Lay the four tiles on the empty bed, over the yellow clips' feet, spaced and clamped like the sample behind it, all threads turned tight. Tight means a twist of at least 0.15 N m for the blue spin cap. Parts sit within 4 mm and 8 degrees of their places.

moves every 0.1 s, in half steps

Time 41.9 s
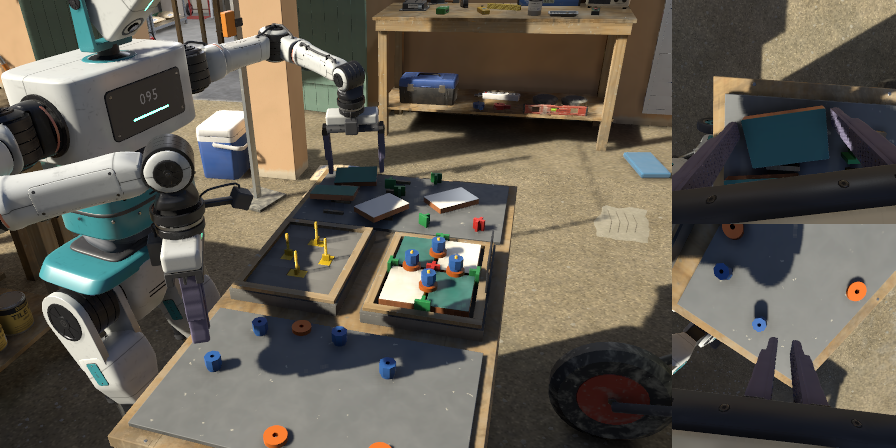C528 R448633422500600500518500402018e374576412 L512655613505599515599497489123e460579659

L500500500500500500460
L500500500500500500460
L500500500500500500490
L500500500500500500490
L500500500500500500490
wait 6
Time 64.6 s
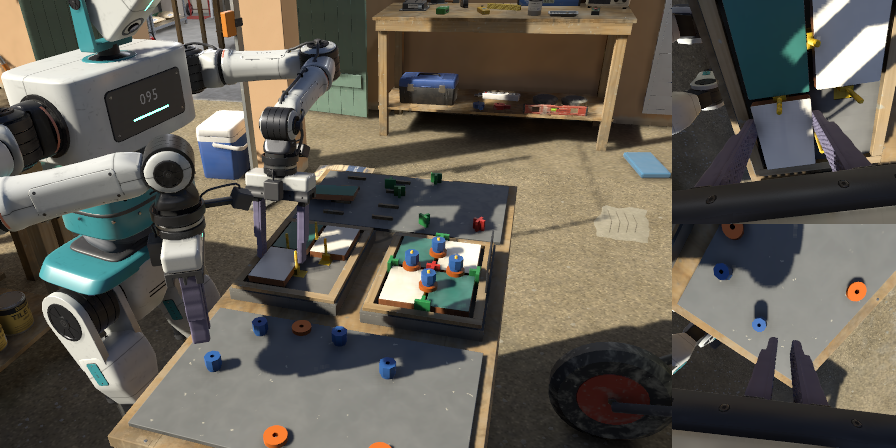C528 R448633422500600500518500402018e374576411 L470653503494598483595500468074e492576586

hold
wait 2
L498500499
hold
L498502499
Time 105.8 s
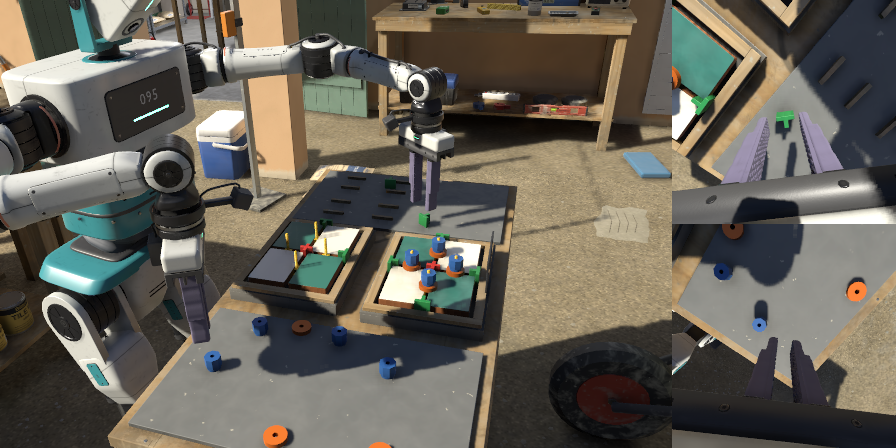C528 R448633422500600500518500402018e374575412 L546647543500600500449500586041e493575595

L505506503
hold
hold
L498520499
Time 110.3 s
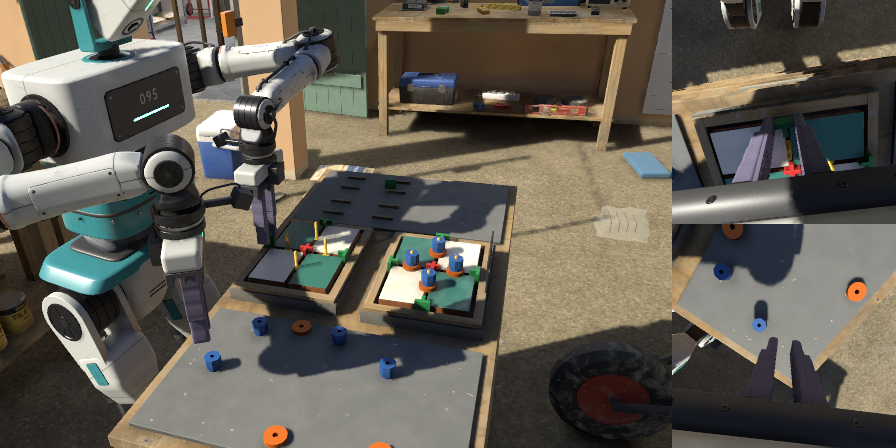C528 R448633422500600500518500402018e374575412 L462648515499600500532500595027e491569583

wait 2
L502500501
L502502501501500498500
L502504501
L501506498
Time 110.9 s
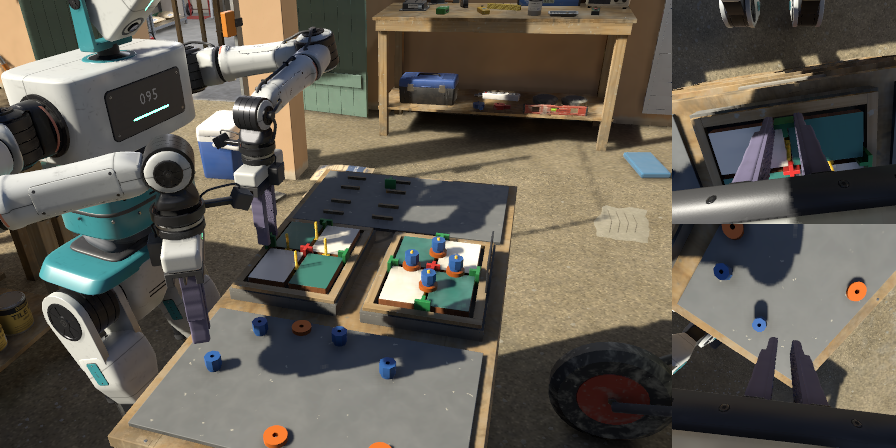C528 R448633422500600500518500402018e374575412 L462648515500600501532499595027e491569583

L501506498500498500500
L503506499
L503506499
L503508499
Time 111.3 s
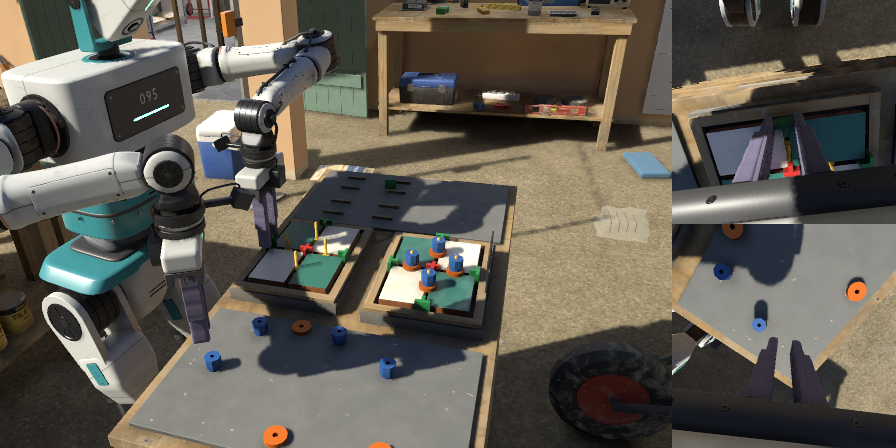C528 R448633422500600500518500402018e374575412 L463649515500600501532499595027e491570583

L500510500
L500512500
L500512500
L500506500
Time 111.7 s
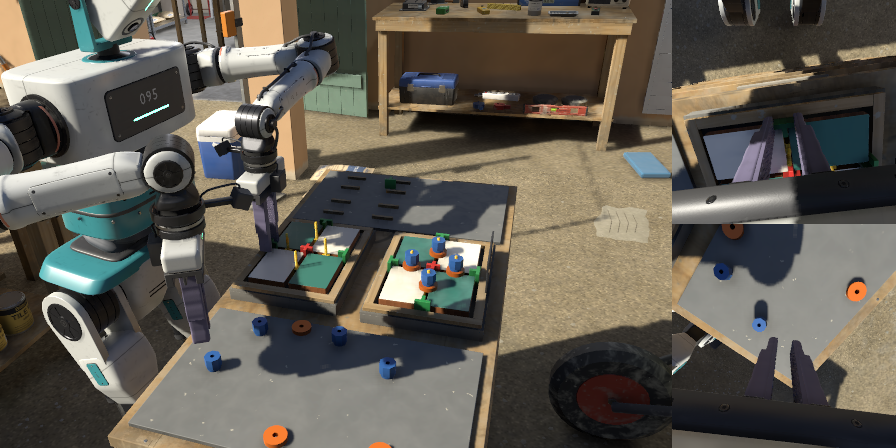C528 R448633422500600500518500402018e374575412 L463652515500600501532499595027e491571582

hold
hold
L500500500500500500511
hold
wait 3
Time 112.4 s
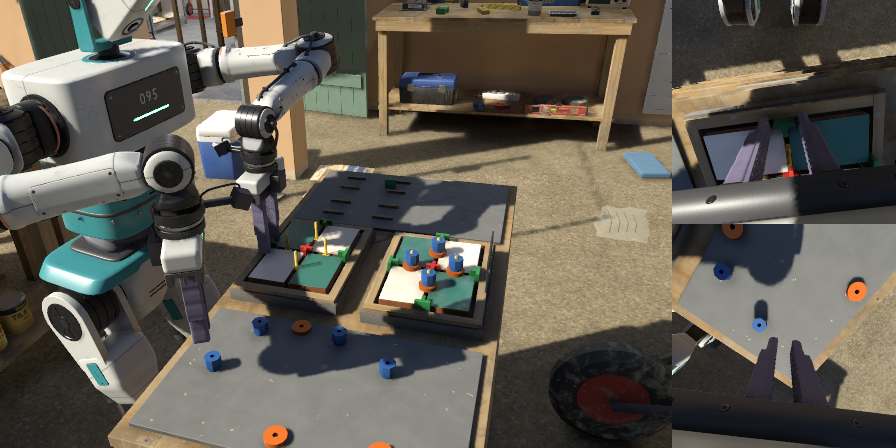C528 R448633422500600500518500402018e374575412 L463652515500600501532499595038e491571582

hold
L500494500
L501476503
L511458513500500500494
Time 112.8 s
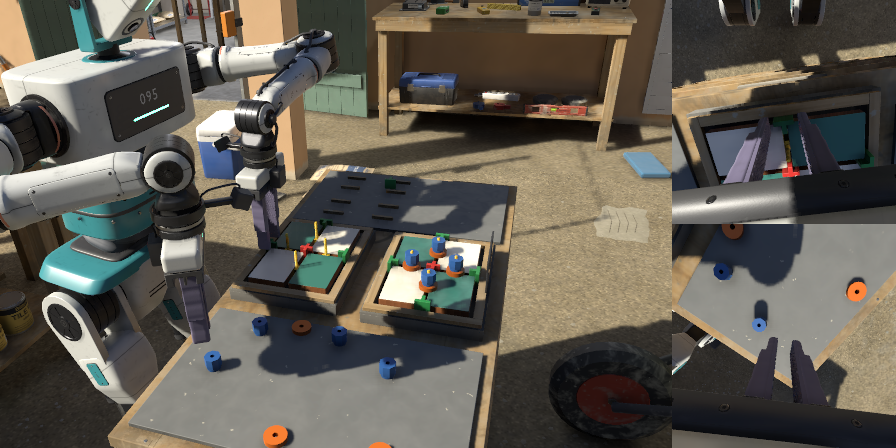C528 R448633422500600500518500402018e374575412 L463648515500600501532499595038e491570583

L533454538
L556460563
L572470584500498500500
L582476594502496501500e492492613
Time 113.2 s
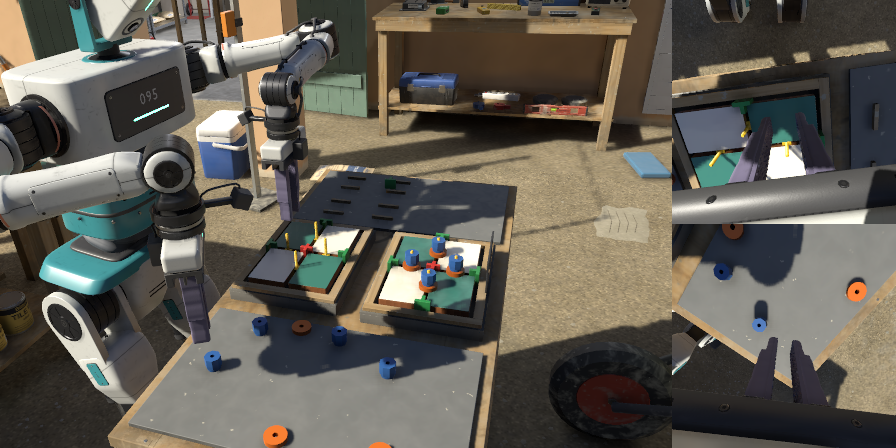C528 R448633422500600500518500402018e374575412 L476640530500600500530500595032e492567600

L585484596502496501500e483496608
L585490596e477506602
L587494597501496498500e472512595
L587496597e468512586
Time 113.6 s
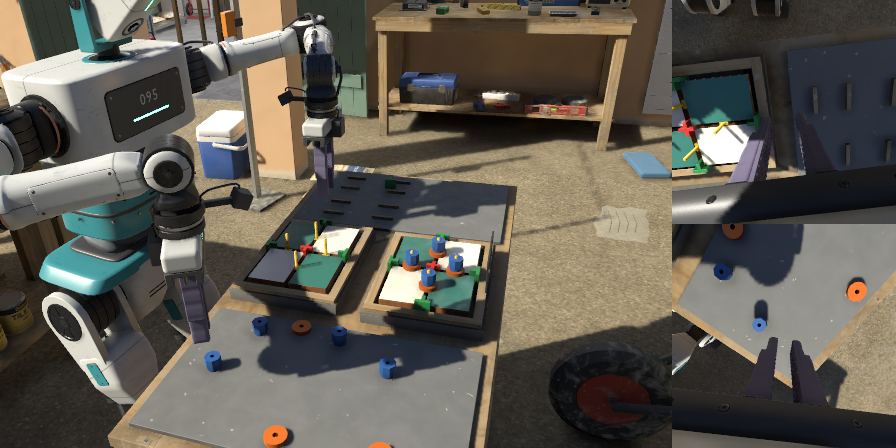C528 R448633422500600500518500402018e374575412 L495638551500600500528501596032e487568624

L584498598e467514576
L585502596503498499500e469510561
L585504596501496498500
L585508596501496498500
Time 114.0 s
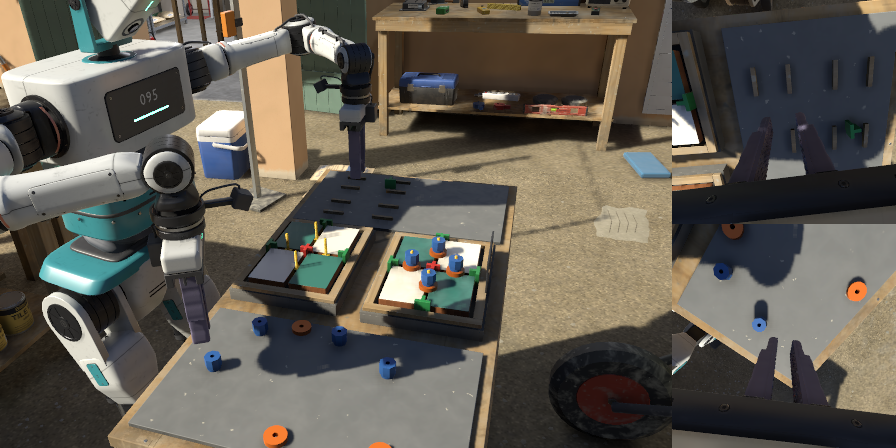C528 R448633422500600500518500402018e374576412 L514638573500600499526501597032e480571638

L585512596501496498500
L581516591
L572522579501498498500
L557526561501498498500
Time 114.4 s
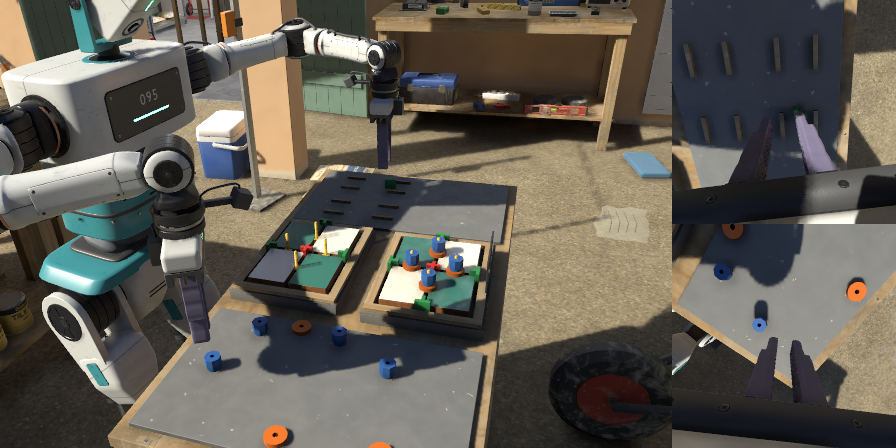C528 R448633422500600500518500402018e374575412 L530643592500600500524501597032e476574644

L534530536
L515528514e501500498
L505516503
hold
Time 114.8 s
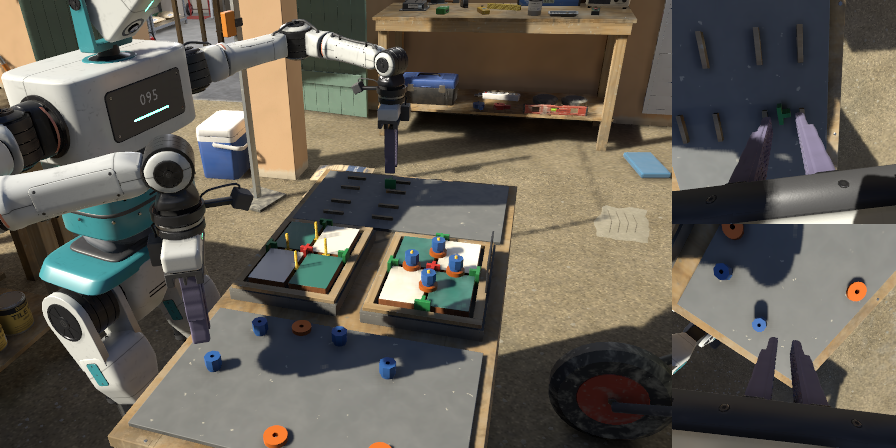C528 R448633422500600500518500402018e374576412 L533647595500600500524500597032e476575644

hold
L498520499500498500500
L497540501
L497540501
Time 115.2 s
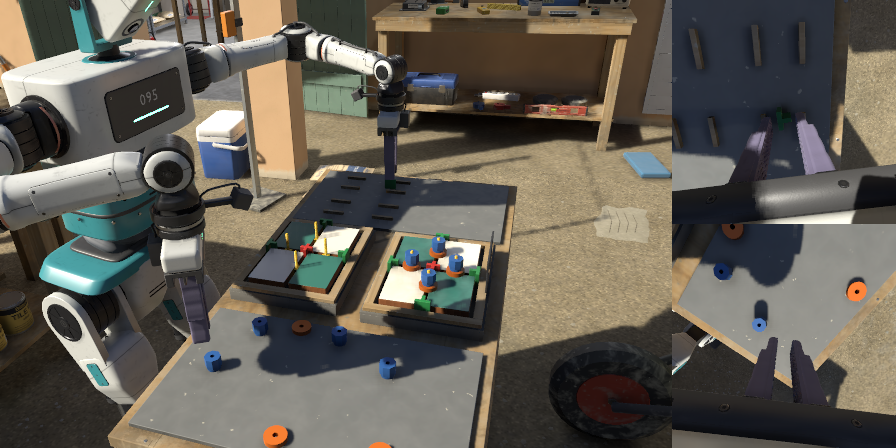C528 R448633422500600500518500402018e374576412 L533653595500600500523500597032e476576644

L500526500
L500514500
L500510500
hold
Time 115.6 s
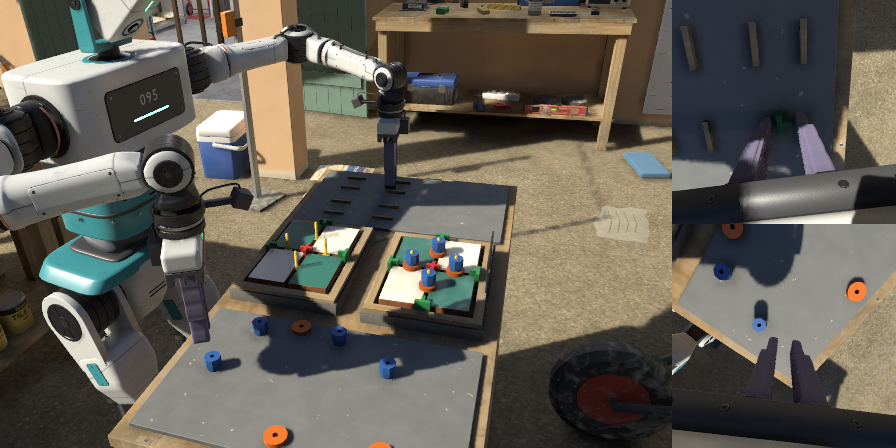C528 R448633422500600500518500402018e374576412 L533656595500600500523500597032e476577644

hold
L500500500500500500468
hold
hold
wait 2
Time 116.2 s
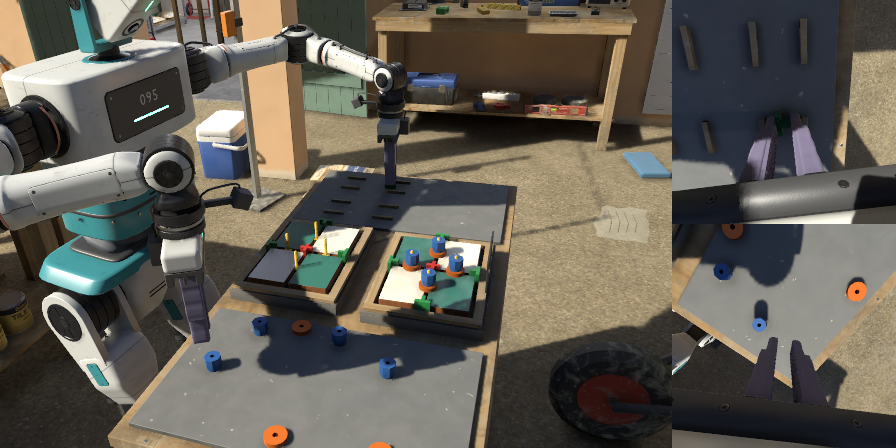C528 R448633422500600500518500402018e374576412 L533656595500600500523500597018e476577644

hold
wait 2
L500474500
L499446497
L490426482
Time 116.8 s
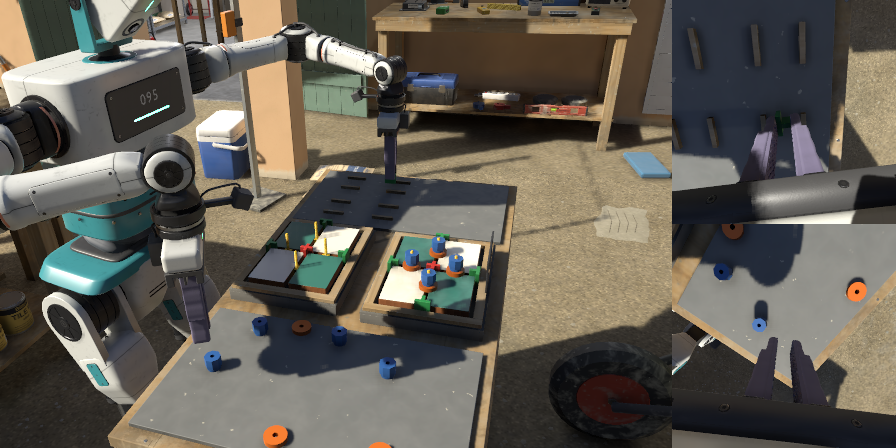C528 R448633422500600500518500402018e374576412 L533650595500600500523500597018e476576644

L478422462
L465428433e516474477
L454442413501502503500e522472466
L449456401e523472460
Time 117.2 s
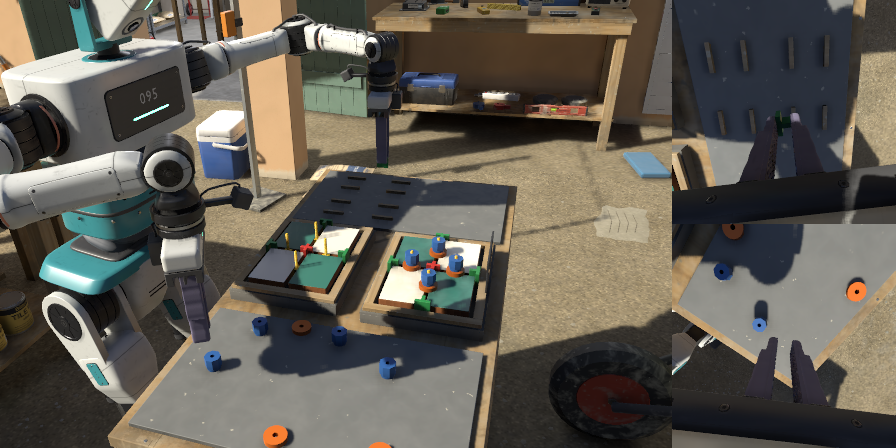C528 R448633422500600500518500402018e374575412 L526635582500600500524500597018e479571640

L447468397499502502500
L445474396500504500500
L446480394
L444486393499502502500
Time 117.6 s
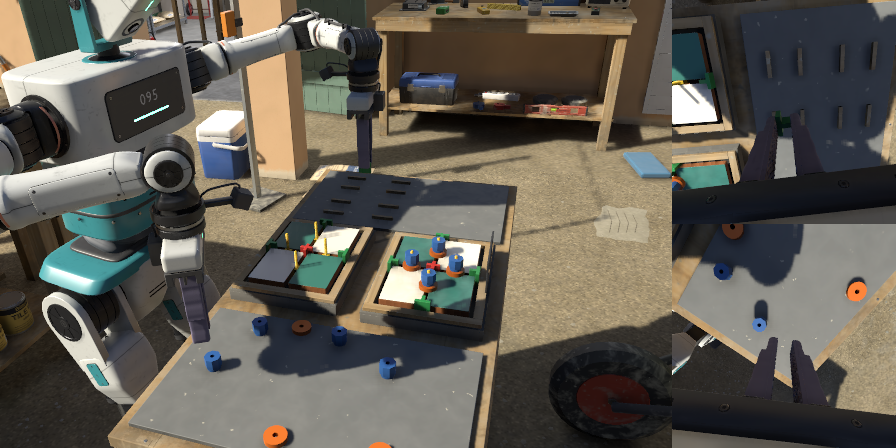C528 R448633422500600500518500402018e374575412 L514629559500600501525499597018e485566627

L444490393497502501500e525482426
L444494393497504501500e520480422
L444496393e517484415
L444502393e513488406
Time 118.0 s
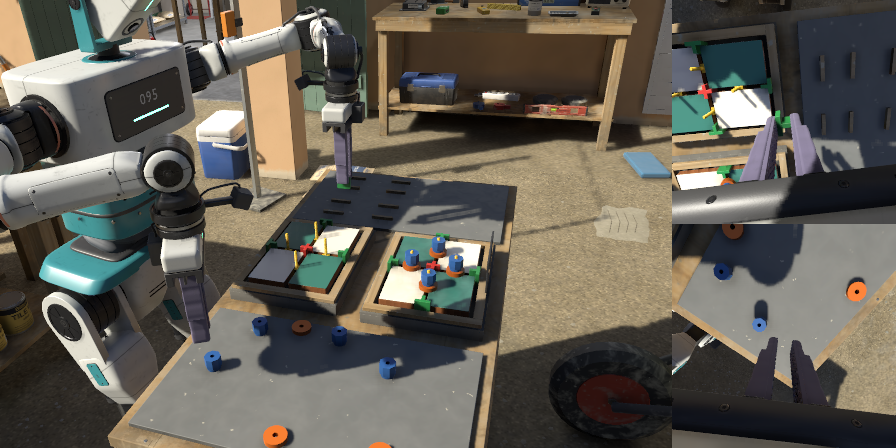C528 R448633422500600500518500402018e374575412 L502627535500600500527500596018e490562609

L444506393500502500500
L444508393500504500500
L444512393
L446518394497502501500e487502400
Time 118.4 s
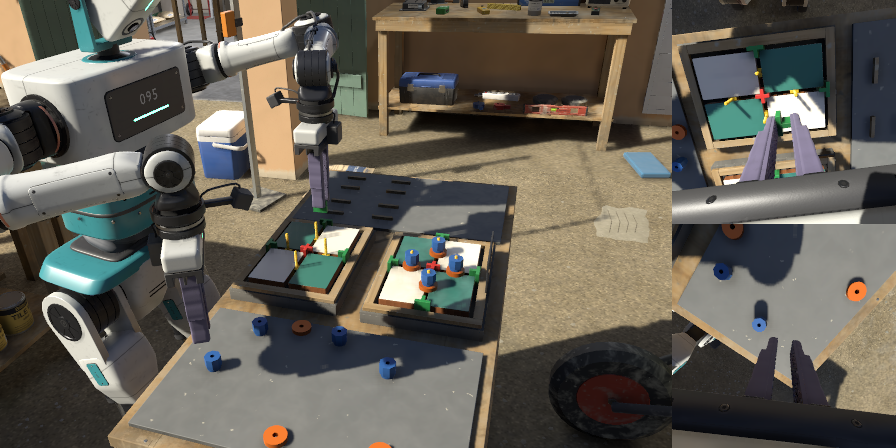C528 R448633422500600500518500402018e374575412 L489629512500600501529499596018e490562586

L448524395497504501500
L447532400
L448542402498502499500
L459550420
